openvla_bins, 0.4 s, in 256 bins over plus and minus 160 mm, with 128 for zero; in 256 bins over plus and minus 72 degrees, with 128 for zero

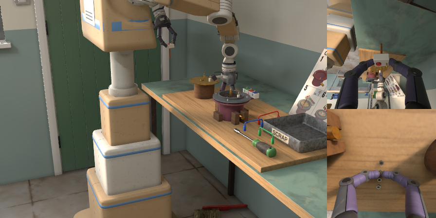R 281 -27 1748, 1 94 33, -36 -31 88, 4, tips 0 -12 130, 0 8 131. L 30 -332 2029, 30 95 -7, 80 -21 56, 31, tips 0 24 146, 0 -23 146. Base. Camera 591, -1 -94 -34

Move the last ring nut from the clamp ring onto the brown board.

128 129 128 128 128 128 0 128 127 128 128 131 130 128 128 128 128 128 128 32 128 128 128 128 128 128 128 128 128
